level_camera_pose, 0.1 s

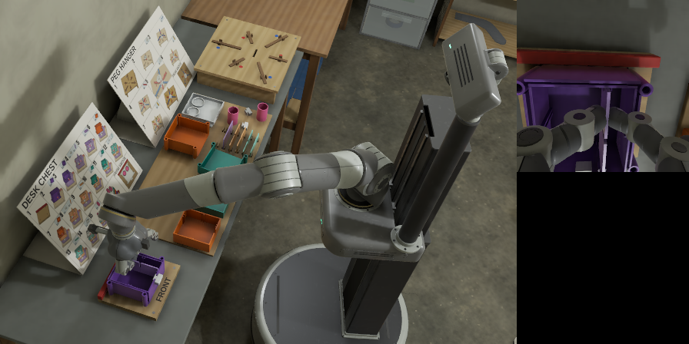R -216 1519 899, 3 100 8, 29 -9 95, 0, tips 0 -7 174, 30 94 176, 0 12 176, -30 95 176. Base. Camera 1608, 7 77 63, 100 -9 0
R446880475503600508529491595000t500500500i500500500m500500500r500500500 B500500500

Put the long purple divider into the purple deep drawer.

R446881475t500527484m500453466
